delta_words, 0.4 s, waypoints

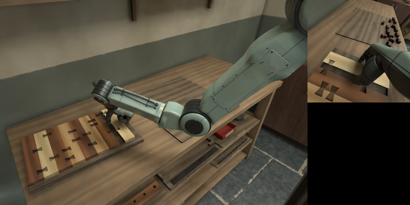R -181 601 736, -38 91 16, 81 25 54, 36, tips 19 18 149, 20 94 150, 8 53 82, -13 49 74. Base. Camera 649, 0 56 83, 100 0 0

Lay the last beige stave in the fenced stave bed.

R left 17 down 1 near 11 tipaway 0 close 1t500500500i500498500m500500506r500500504 B500500500
